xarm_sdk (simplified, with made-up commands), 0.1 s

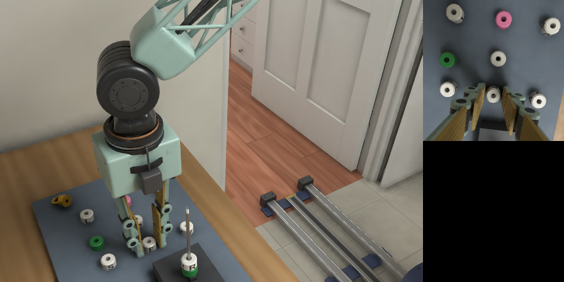R 916 -321 880, 0 0 -100, -100 2 0, 32. Base. Camera 1092 203 1526, -40 -68 -61, -86 51 0
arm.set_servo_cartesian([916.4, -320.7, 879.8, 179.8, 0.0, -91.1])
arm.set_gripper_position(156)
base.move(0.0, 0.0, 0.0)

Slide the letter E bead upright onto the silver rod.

arm.set_servo_cartesian([916.4, -320.6, 879.9, 179.9, 0.0, -91.1])
arm.set_gripper_position(6)
